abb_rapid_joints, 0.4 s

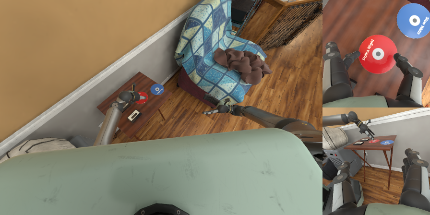R joints 20 55 -63 49 -13 82 122, 450 -367 741, 36 93 -7, 93 -37 -8, 126, tips 0 -75 145, 23 74 147, 0 74 147, -23 74 147. L joints 5 9 -14 90 -21 -56 109, 599 125 701, 54 -20 -82, -34 -94 0, 82, tips 0 53 146, 23 -92 138, 0 -47 147, -23 -88 140. Torso joints 732. Camera 116 -8 1437, 44 -4 -90, -10 -99 0
T_ROB_R: MoveAbsJ [19.7,54.8,-62.6,48.7,-13.4,81.6,122.0], vmax, fine, tool0;
T_ROB_R: g_MoveTo 126.1;
T_ROB_R: Set_thumb [0.0,-75.3,145.1];
T_ROB_R: Set_index [23.0,73.6,146.7];
T_ROB_R: Set_middle [0.0,73.6,146.7];
T_ROB_R: Set_ring [-23.0,73.6,146.7];
T_ROB_L: MoveAbsJ [5.4,8.8,-14.4,90.4,-21.2,-56.0,108.6], vmax, fine, tool0;
T_ROB_L: g_MoveTo 82.1;
T_ROB_L: Set_thumb [0.0,52.8,145.8];
T_ROB_L: Set_index [23.0,-92.0,138.0];
T_ROB_L: Set_middle [0.0,-47.0,147.3];
T_ROB_L: Set_ring [-23.0,-88.4,139.9];
Set_torso [731.6];

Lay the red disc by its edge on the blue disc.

T_ROB_R: MoveAbsJ [19.7,54.7,-62.7,48.7,-13.4,81.7,122.0], vmax, fine, tool0;
T_ROB_L: MoveAbsJ [5.5,8.6,-14.0,91.0,-21.8,-56.8,108.7], vmax, fine, tool0;
T_ROB_L: g_MoveTo 76.9;
T_ROB_L: Set_thumb [0.0,47.6,144.6];
T_ROB_L: Set_index [23.0,-103.0,129.0];
T_ROB_L: Set_middle [0.0,-46.0,146.3];
T_ROB_L: Set_ring [-23.0,-102.4,128.9];
